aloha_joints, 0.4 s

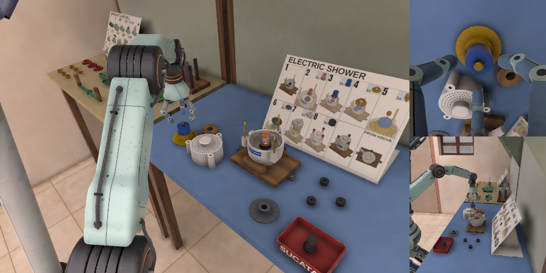R joints -35 37 64 -6 70 62, 490 351 105, 0 1 -100, 91 -41 0, 63, tips 0 -40 147, 34 20 147, -34 20 146. Torso joints 184. Camera -94 -310 658, 58 55 -60, 62 -77 -11
[-0.619, 0.651, 1.122, -0.109, 1.214, 1.075, 0.44, 0.000, -0.040, 0.147, 0.034, 0.020, 0.147, -0.034, 0.020, 0.146, 0.184]

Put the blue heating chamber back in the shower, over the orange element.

[-0.615, 0.675, 1.160, -0.119, 1.148, 1.096, 0.44, 0.000, -0.040, 0.147, 0.034, 0.020, 0.147, -0.034, 0.020, 0.147, 0.184]
